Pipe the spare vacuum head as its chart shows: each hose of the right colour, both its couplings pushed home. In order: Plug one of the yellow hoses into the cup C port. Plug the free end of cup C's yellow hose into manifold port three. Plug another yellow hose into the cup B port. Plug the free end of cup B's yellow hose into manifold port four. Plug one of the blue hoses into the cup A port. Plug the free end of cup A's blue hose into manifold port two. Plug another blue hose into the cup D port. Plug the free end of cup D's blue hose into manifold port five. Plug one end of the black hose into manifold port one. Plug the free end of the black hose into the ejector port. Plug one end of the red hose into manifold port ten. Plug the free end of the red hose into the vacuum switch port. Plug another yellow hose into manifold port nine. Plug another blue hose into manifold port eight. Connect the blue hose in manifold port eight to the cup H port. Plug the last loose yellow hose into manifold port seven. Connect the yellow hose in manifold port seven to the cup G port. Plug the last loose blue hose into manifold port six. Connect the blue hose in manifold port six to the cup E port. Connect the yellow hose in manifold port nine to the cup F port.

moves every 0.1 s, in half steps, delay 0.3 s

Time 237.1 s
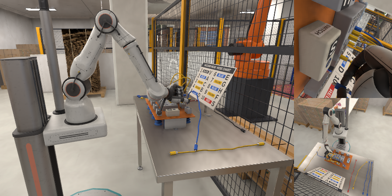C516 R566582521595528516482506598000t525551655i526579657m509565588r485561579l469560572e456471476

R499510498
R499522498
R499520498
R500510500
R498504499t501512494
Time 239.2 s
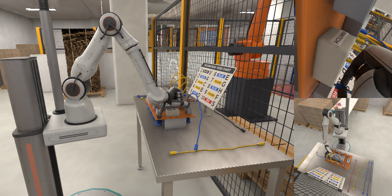C516 R565588520595528516482506598000t524552655i526579658m509565588r485561579l469560572e460474476

R496516493
hold
R497516495
hold
hold
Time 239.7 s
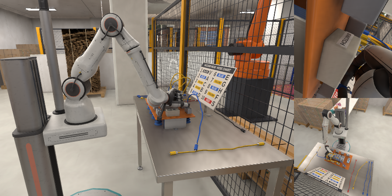C516 R566589520595527516481506598000t523552655i526579658m509565588r485561579l469560572e462475476

hold
R497510495
R497504495
R497498497
R497492497
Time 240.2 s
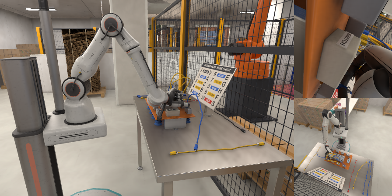C516 R566589520595528516482506598000t523552655i526579658m509565588r485561579l469560572e462475476

R497492497
hold
hold
R497496497t501512494i502488493
R497498497t499500500i500499500l500500501
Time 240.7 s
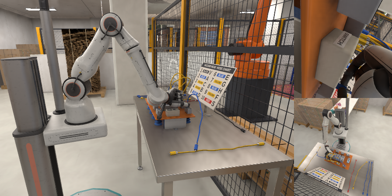C516 R566589520595529516482506598000t524552655i526579658m509565588r485561579l469560572e461474476

Rt500499500i500501500l500500501
Rt500498500i500502500l501500500
Rt500498500i500502500l501500500
R496498499t500497500i500503500
R486496498t500492499i499509499m500498506r500498505l501497503
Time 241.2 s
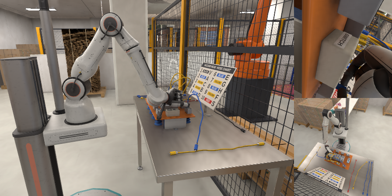C516 R565589520595528516482506598001t524551655i526581658m509565588r485561579l468560572e461474476

R473494494t500489501i499512499m500499508l500498503
R462490493t500493500i499509499m500499508r500497510l500499506
R461482491502498501500m500500509r500499506l501499504
R465476484504490507500t500500499m500499508l502497505
R468470472506482514500m500499506r500500503l502498505
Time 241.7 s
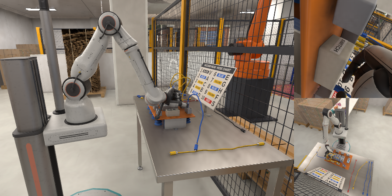C516 R560588519595528516482506598016t524540656i525593657m509563596r486559585l468558576e458472475

R473466449507476521500m500499503l501499506
R478468425504472528500m500500502r500500503l500500503
R489470401498472535500r500500502l500500502
R503476387493474538500r500499502
R518482378490478537500
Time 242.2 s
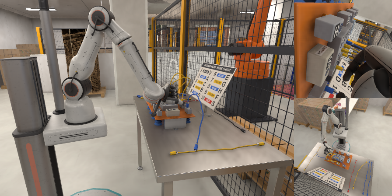C516 R552581510585540533465497594016t524540655i525594657m509562605r486558592l470555584e450468468

R529486375486482535500
R536490379480484534500
R539492384479488531500
R542494389477490529500
R543494394476492524500
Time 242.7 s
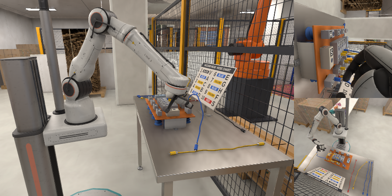C516 R555577479559568544447492584016t524540655i525594657m509562605r486557594l470555585e458475456

R544496396473494521500
R540496403474496520500
R529498427477498514500
R519498449483500508500
R509498476489502503500
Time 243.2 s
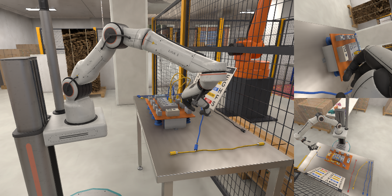C516 R565577450538587532441496581016t524540655i525594657m509562605r486557594l470555585e474492446

R504498493
hold
hold
hold
hold
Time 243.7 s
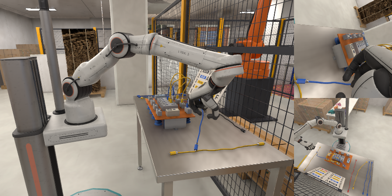C516 R568578442534591525441500581016t524540655i525594657m509562605r486557594l470555585e477497444

R498496501
R497496503
R497496503
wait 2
R492514498498490501500
R487536496495478503500
R483562495492466506500
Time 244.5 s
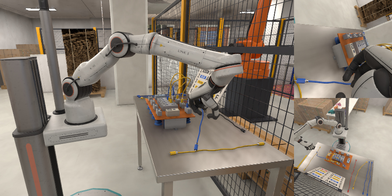C516 R568577443534591525441500581016t524540655i525594657m509562605r486557594l470555585e477497444

R479576492489458509500
R481584495488452511500
R485580500489454509500
R493564504490464506500
R498542506493476504500
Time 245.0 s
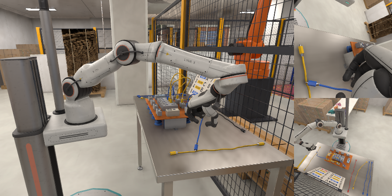C516 R565589441524593527424501565016t524540655i525594657m509562605r486557594l470555585e484507444

R499520504495488503500
hold
hold
hold
R491514502503500497500
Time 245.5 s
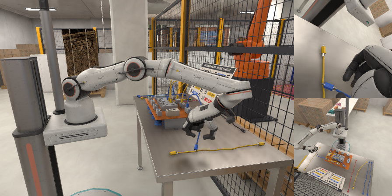C516 R563605442511596526408499540016t524540655i525594657m509562605r486557594l470555585e492522447

R487530502505498495500
R487540502507500496500
R490542507507500498500
R491540508
R495532509
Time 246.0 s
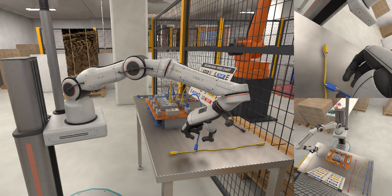C516 R561608442512595528408500539016t524540655i525594657m509562605r486557594l470555585e491520447

R498524508
R498518506
R499508504
hold
hold
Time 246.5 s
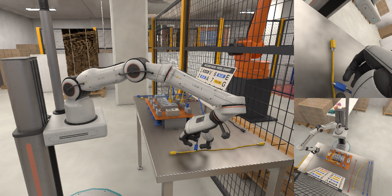C516 R560619444513594531408499539016t524540655i525594657m509562605r486557594l470555585e492524447

R498496501
hold
hold
Rt500504500i500496500
Rt500505500i500495500
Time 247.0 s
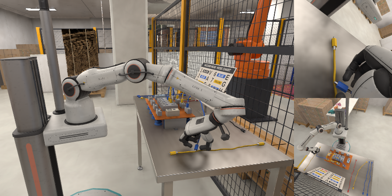C516 R560620444513594531408500539016t524540655i525594657m509562605r486557594l470555585e492523447

Ri500495500
Ri500495500
Rt500501500i501495500
Rt500502500i501495500
Rt500503500i501494500
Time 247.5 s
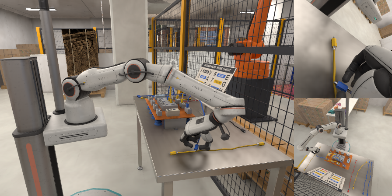C516 R560620444513594531408500539009t524545655i525589657m509562605r486557594l470555585e492523447

Rt500504500i500495500
Rt500504500i500494500
Rt500499499i500499499
Rt501501499i501497498m500500499r500500499l501501499
Rt501504498i501496497m500500496r500501496l501501497
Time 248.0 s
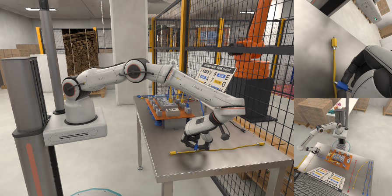C516 R560620444513594531408500539002t524548655i526581657m509562605r486557594l470555585e492523447

Rt501506497i501495497m500499495r500500496l501501496
Rm500500495r500500496l501501496
Rt501506498i501495498m500500495r500500496l501501496
Rt500506498m500500496r500501496
Rm500500496r500501496l500501497
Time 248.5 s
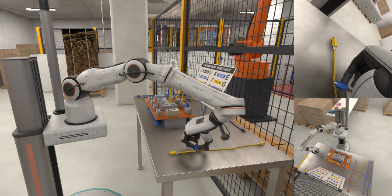C516 R560620444513594531408500539001t525549654i526579656m509561601r486557590l470556581e492523447

R498496501t501509496i501491496m500500496r500501496l500501497
R498490501t502516493i502485492m500501496l500501497
R498486499t503523489i504479488m500501497r499501497l500501497
R496484499m500501497
R496480499501502498500i504479488m500501497r500502498l500501498
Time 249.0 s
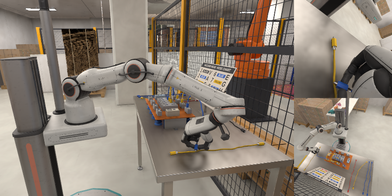C516 R560619444513594531408500539000t524549654i526579656m509562594r486558584l470558576e492523447

R494470500502504499500r500502498
R491456504507506498500t504523489
R484436512512512495500
R474412524516518494500
R466396540518520495500
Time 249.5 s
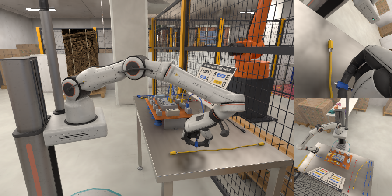C516 R560614444515594532409500541000t524550654i527578656m509564590r486560580l469559573e490517446

R461394556522520496500
R458396567523518498500
R457402571523516500500
R457404577523516500500
R456406581523514500500
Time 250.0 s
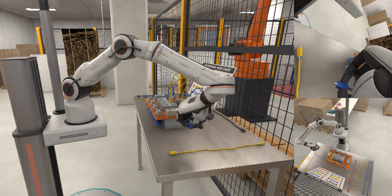C516 R553589455526587542418498557000t524551654i527578656m509564589r486560580l469559573e475492449

R457412585523514500500
R458416588523514500500
R459418594523512498500
R463424600521510498500
R468434605521510498500
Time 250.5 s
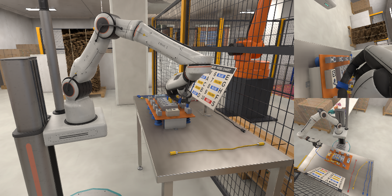C516 R543564476535578552428488568000t524551654i527578656m509564589r486560580l469559573e456473458

R476448614520510497500
R486474621516506494500
R497502622512502489500
R506538610502500484500
R512566591495498482500
